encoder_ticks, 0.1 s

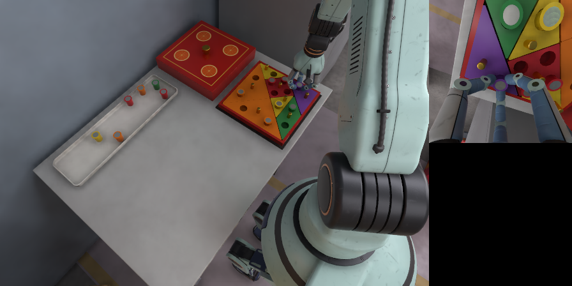R joints 59 43 107 14 27 -65, 221 -421 818, 0 0 -100, 99 -11 0, 19, tips 0 -18 146, 15 9 146, -15 9 146. Torso joints 285. Base. Camera 84 231 1514, 30 -37 -88, -79 -61 -1
2722,2537,3263,2203,2359,1307,19,0,-18,146,15,9,146,-15,9,146,285,0,0,2048

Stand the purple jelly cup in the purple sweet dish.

2722,2535,3264,2203,2359,1308,19,0,-19,146,16,9,146,-16,10,146,285,0,0,2048
